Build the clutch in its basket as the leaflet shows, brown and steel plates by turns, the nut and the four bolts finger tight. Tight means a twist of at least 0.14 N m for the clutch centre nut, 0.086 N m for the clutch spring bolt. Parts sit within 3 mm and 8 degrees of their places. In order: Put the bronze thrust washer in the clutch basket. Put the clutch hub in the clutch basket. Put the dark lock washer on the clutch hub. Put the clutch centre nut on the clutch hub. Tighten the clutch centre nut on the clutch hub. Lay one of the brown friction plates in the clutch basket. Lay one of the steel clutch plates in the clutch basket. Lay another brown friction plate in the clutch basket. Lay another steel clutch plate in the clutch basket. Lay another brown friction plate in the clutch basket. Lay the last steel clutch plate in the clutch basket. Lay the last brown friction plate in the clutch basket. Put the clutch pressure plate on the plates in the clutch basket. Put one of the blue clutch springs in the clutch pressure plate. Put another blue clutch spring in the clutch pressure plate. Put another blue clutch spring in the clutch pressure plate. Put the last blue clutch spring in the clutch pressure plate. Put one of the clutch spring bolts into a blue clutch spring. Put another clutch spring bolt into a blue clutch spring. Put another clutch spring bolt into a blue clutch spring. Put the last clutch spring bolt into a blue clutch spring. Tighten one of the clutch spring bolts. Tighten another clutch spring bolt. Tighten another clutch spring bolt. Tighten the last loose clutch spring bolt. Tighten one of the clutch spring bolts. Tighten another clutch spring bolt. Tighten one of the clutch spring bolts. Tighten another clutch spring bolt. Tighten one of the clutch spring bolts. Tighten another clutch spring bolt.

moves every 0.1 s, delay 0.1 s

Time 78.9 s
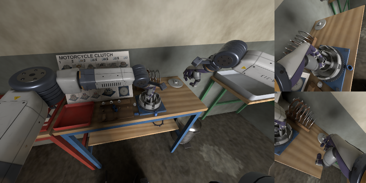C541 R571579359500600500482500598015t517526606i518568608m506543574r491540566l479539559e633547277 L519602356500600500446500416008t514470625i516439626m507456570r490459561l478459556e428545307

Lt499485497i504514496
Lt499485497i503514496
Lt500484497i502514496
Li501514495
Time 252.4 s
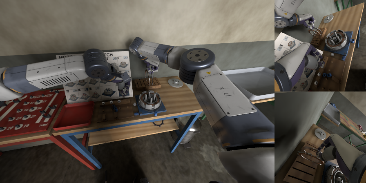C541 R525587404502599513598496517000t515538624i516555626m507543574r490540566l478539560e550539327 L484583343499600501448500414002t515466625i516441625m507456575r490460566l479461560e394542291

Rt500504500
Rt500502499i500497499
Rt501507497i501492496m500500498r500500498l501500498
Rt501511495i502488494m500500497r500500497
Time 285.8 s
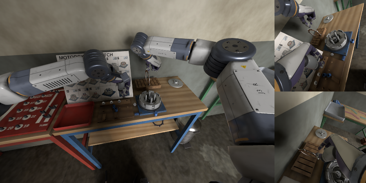C541 R522577395490593536598503519004t515533625i516561626m506544575r490540566l478539560e569531325 L484584343500600500448500415002t515466625i516441626m507456574r490460566l478461560e394547292

hold
R500502500
hold
hold
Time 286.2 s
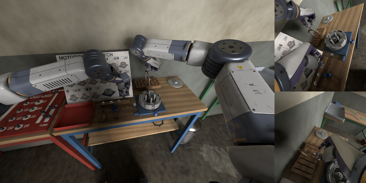C541 R522578395490593537598503520004t515533624i515561626m506544575r490540566l478539559e568532325 L484583343500600500448500415002t515466625i516441626m507456574r490460566l478461560e394547292

hold
hold
hold
hold
R498501501500500498500
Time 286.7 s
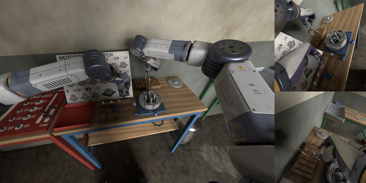C541 R522578395490593537598503520004t515533624i515561626m506544575r490540566l478539559e568532325 L484583343500600500448500415002t515466625i516441626m507456574r490460566l478461560e394547292

R496503502501500496500
R493506503501501494500
R492507503501501494500
R495507503501501496500
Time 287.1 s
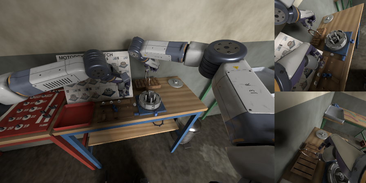C541 R520580396496593537598496519004t515533624i515561626m506544575r490540566l478539559e563533326 L484583343500600500448500415002t515466625i516441626m507456574r490460566l478461560e394547292

R498507503
R500507503
R499506502
R499505502
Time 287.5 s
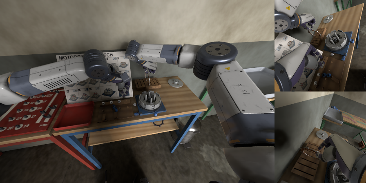C541 R519583398499592538598494518004t515533624i515561626m506544575r490540566l478539559e561534326 L484583343500600500448500415002t515466625i516441626m507456574r490460566l478461560e394547292

R499504502
hold
hold
hold
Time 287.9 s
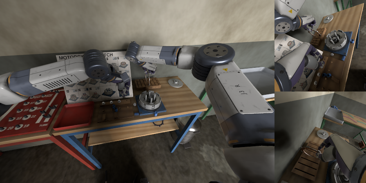C541 R519584398499592538598494518004t515533624i515561626m506544575r490540566l478539559e561535326 L484583343500600500448500415002t515466625i516441626m507456574r490460566l478461560e394547292

Rt500506500i501494500
hold
Ri501493500
Rt500505500i501494499
Rt500505500
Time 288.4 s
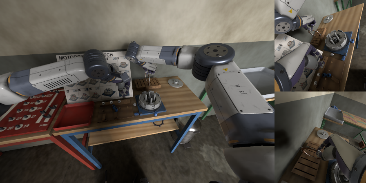C541 R519584398499592538598494518000t515538625i516556626m506544575r490540566l478539559e561535326 L484583343500600500448500415002t515466625i516441626m507456574r490460566l478461560e394547292

Rt500503499i500496499m500500499
Rt501507497i501492497m500500497r500501498l501500498
Rt501509496i502488496r500500497
Rt501510496i502489496m500500497l501500497
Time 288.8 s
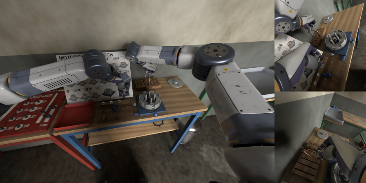C541 R519584398499592538598494518000t515539625i516554626m506544574r490540566l479539559e561535327 L484583343500600500448500415002t515466625i516441626m507456574r490460566l478461560e394547292

Rt501511496i502489496m500500497r500500497
Rm500500497r500500497l501500498
Rm500500497r500500497l500500498
Rm501500497r500500497l500500498
R500499500
R500495500m500500497r500501497l500501498
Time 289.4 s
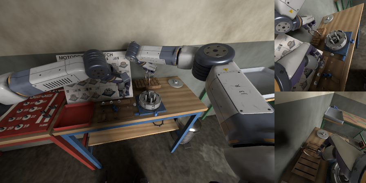C541 R519584398499592538598494518000t515540624i517553626m506544568r490540561l479539555e561535326 L484583343500600500448500415002t515466625i516441626m507456574r490460566l478461560e394547292

R500490500
R500483499m500500497r500501498l500501498
R501480497
R503481489501502504500m500501498r500501498l500501498
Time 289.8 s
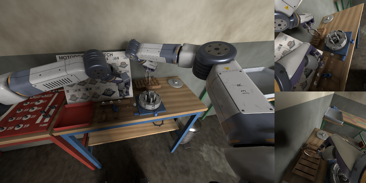C541 R519580398499592538598494518000t515540624i517553626m506544565r490541558l479540553e561533326 L484583343500600500448500415002t515466625i516441626m507456574r490460566l478461560e394547292

R507486478503504509500e524482491
R511493469505506516500e540485488
R512498464507508522500r499502499e550495487
R511501467506508525500
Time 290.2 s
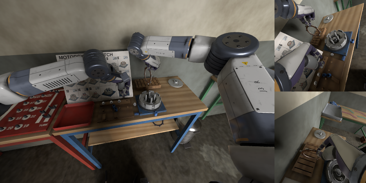C541 R521574390489590543599506513000t515540624i517553626m506545563r490542556l478541551e571527323 L484583343500600500448500415002t515466625i516441626m507456574r490460566l478461560e394547292

R510501474505507526500
R508502478505506527500
R508503479505506528500
R508503479504505528500
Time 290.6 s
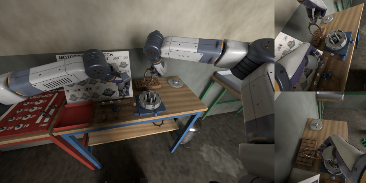C541 R525574378460574554589545504000t515540624i517553626m506545563r490543556l478541551e597533315 L484583343500600500448500415002t515466625i516441626m507456574r490460566l478461560e394547291

R508502479503504528500
R508502479502503528500
R507503480500502528500
R507504480499501528500
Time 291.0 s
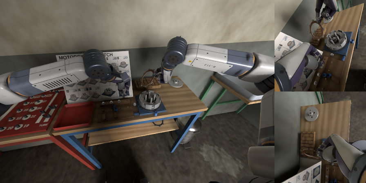C541 R527574370440554559568573502000t515540624i517553626m506545563r490543556l478541551e610540307 L484583343500600500448500415002t515466625i516441626m507456574r490460566l478461560e394547292

R507504480499500528500
R507505480499500528500
R507507479499499528500t503511497
R507516478498498525500
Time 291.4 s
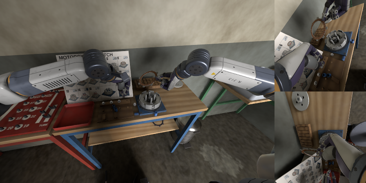C541 R529575362424526560533594500000t515540624i517553626m506545563r490543556l478541551e625549292 L484583343500600500448500415002t515466625i516441626m507456574r490460566l478461560e394547292

R507526475498498522500
R507536474497498517500
R507541474497497514500
R506539480498497510500
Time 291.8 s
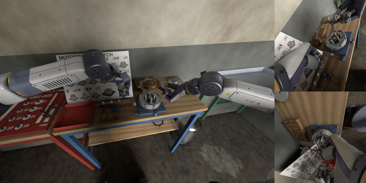C541 R532583352419503558502600497000t515540625i517553626m506545563r490543556l478541551e634556275 L484583343500600500448500415002t515466625i516441626m507456574r490460566l478461560e394547292

R504530489499499505500
R501520496
R499512499
R499506500499499500500
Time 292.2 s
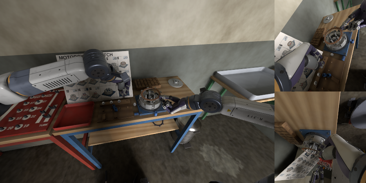C541 R533596346418496557492600495000t516540625i517553626m506545563r490543556l478541551e636558269 L484583343500600500448500415002t515466625i516441626m507456574r490460566l478461560e394547292

hold
R500500500500500500500
R500500500
hold
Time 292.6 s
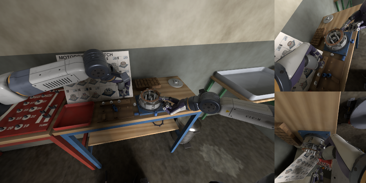C541 R533598346417497556492600494000t516540625i517553626m506545563r490543556l478541551e636558270 L484583343500600500448500415002t515466625i516441626m507456574r490460566l478461560e394547292

hold
hold
hold
R500501500
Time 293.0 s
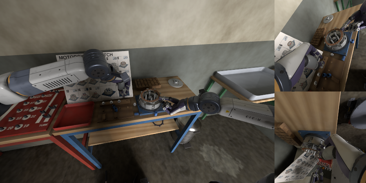C541 R533598346417497556492600494000t516540625i517553626m506545563r490543556l478541551e636558270 L484583343500600500448500415002t515466625i516441626m507456574r490460566l478461560e394547292

R500503500499501500500
R500504499498501500500i501490497
R500504499497501499500
R500504500497501498500
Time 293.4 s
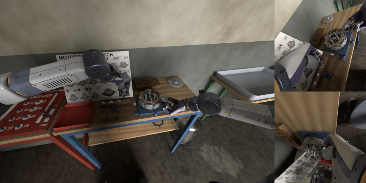C541 R533599346418498557492599493000t516540625i517553626m506545563r490543556l478541551e636558270 L484583343500600500448500415002t515466625i516441626m507456574r490460566l478461560e394547292

R500503500497501497500
R500502500498500497500
R500501500
hold
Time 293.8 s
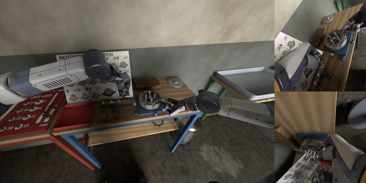C541 R533601346418503558496599489000t515539625i516552626m506545563r490543556l478541551e636558271 L484583343500600500448500415002t515466625i516441626m507456574r490460566l478461560e394547292

hold
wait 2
Rt502506498i501495498
R500500501t500499500i500501500
Rt500498500i500502500
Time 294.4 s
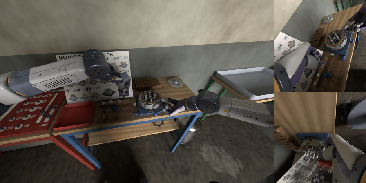C541 R533601346418503558496599489000t516537625i517551625m506545563r490543556l478541551e636558271 L484583343500600500448500415002t515466625i516441626m507456574r490460566l478461560e394547292

Rt500497500i499506501
Rt500494499i498512500m500499503r500499502l500499501
Rt500494499i498514499m500499507r501496503l501498505
Rt500497499i499509498m500498508r500499505l500499504
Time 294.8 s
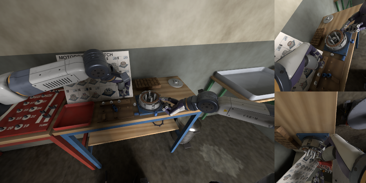C541 R533601346418503558496599489002t515533625i516557626m506544564r490543556l478541551e636558271 L484583343500600500448500415002t515466625i516441626m507456574r490460566l478461560e394547292

Rt500501500i500504500m500499506r500499504l500499503
R502500499m500499504r500500507l500499505
R503500499m500500502r500499505l501499504
R504500498i499503501m500500502r500500504l501500504
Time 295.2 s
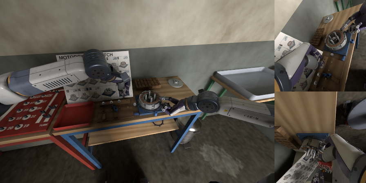C541 R534600346418503557496599489004t515532625i516561625m506543572r490540563l478539557e636558271 L484583343500600500448500415002t515466625i516441626m507456574r490460566l478461560e394547292

R504500497m500501502
R505500497r500500501
R505500497i500499500
R504500497
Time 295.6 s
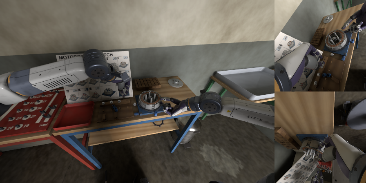C541 R536600345418503558496599489006t515533625i515563626m506544574r490540566l479539560e637558269 L484583343500600500448500415002t515466625i516441626m507456574r490460566l478461560e394547292

R504500497i500498500
R504500497
R505500497
R505500497
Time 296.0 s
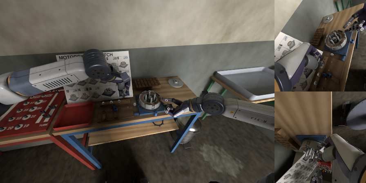C541 R537600343418503557496599489005t515533625i515562626m506544574r490540566l479539560e637557266 L484583343500600500448500415002t515466625i516441626m507456574r490460566l478461560e394547292

R505499497
R503499498
R501500499
hold
